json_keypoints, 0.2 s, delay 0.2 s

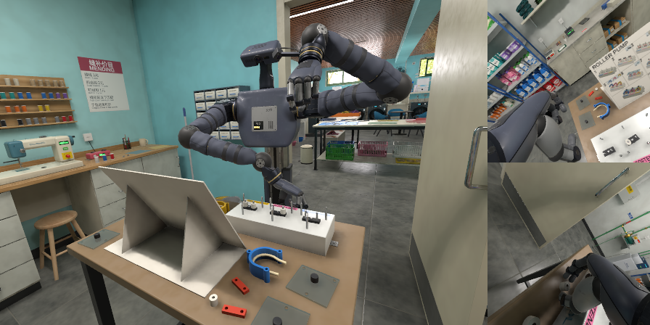R 386 172 18, 20 5 -98, -24 97 0, 27, tips 15 26 124, 23 68 126, 6 68 125, -10 40 66, -21 39 60. L 538 218 385, 0 -1 -100, -99 14 0, 29, tips 16 -16 107, 16 -77 108, 6 -44 74, -10 -40 66, -21 -39 59. Base. Camera 1143 305 415, -90 -37 -25, -36 93 -7
{"right": {"points": [361.3, 166.0, 135.1, 391.1, 149.1, 17.7, 380.1, 194.3, 17.7], "thumb": [14.9, 26.3, 124.3], "index": [23.4, 67.6, 125.7], "middle": [6.4, 68.0, 125.3], "ring": [-10.2, 40.2, 66.2], "little": [-21.2, 39.3, 59.6]}, "left": {"points": [538.0, 218.4, 504.5, 513.5, 221.2, 384.5, 562.0, 214.4, 384.5], "thumb": [16.1, -16.3, 106.8], "index": [16.3, -76.8, 107.6], "middle": [6.2, -43.8, 74.0], "ring": [-10.0, -40.0, 66.0], "little": [-21.5, -39.3, 59.1]}, "base": [0.0, 0.0, 0.000]}

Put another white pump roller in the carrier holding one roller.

{"right": {"points": [361.5, 166.1, 133.5, 390.5, 153.1, 16.2, 381.3, 190.8, 16.1], "thumb": [14.9, 30.8, 124.3], "index": [23.3, 62.6, 125.5], "middle": [6.4, 63.5, 125.3], "ring": [-10.2, 40.2, 66.3], "little": [-20.9, 39.4, 59.6]}, "left": {"points": [538.0, 218.5, 504.6, 513.4, 221.2, 384.6, 562.1, 214.4, 384.6], "thumb": [16.7, -16.5, 106.8], "index": [15.5, -76.8, 107.4], "middle": [6.2, -43.9, 73.9], "ring": [-10.0, -40.6, 65.2], "little": [-21.2, -39.3, 58.8]}}
